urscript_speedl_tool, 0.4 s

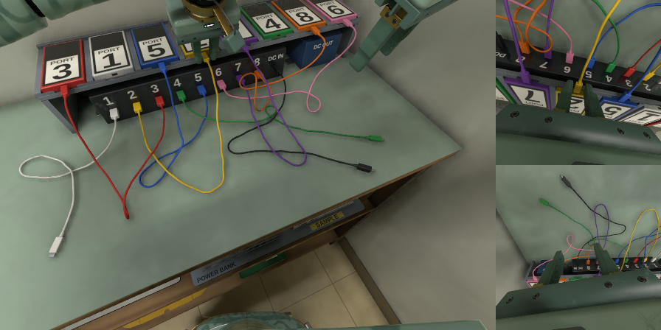R 182 191 314, -16 96 21, -80 0 -60, 55. L -89 280 454, -16 91 38, -92 0 -39, 21. Base. Head -3 57. Camera 1223, 0 84 54, 100 0 0

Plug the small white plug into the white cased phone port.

speedl(in_tool([0.000, -0.001, 0.001, 0.04, 0.00, 0.15]), a=5) # right
rq_move(127) # right
speedl(in_tool([0.006, 0.008, -0.021, 0.00, 0.00, 0.00]), a=5) # left
rq_move(206) # left
set_base([0.000, 0.000, 0.000])
set_head([0.00, 0.00])
